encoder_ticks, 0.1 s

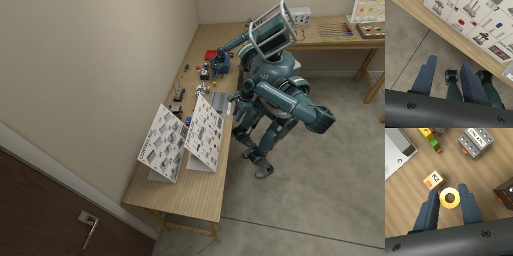R joints 81 136 -105 125 -73 48 -53, 202 -484 892, 43 23 -87, 48 -88 1, 28. L joints 137 59 -101 121 -69 91 51, 381 217 1160, 30 -6 -95, -19 -98 0, 35. Torso joints 382. Base. Camera 717 807 1912, -11 -64 -76, -92 35 -16
2975,3597,850,3465,1220,2596,1449,28,3603,2715,894,3426,1267,3082,2632,35,382,0,0,2048

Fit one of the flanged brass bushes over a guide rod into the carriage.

2967,3534,928,3444,1202,2602,1598,0,3602,2717,893,3427,1266,3081,2632,35,383,0,0,2048
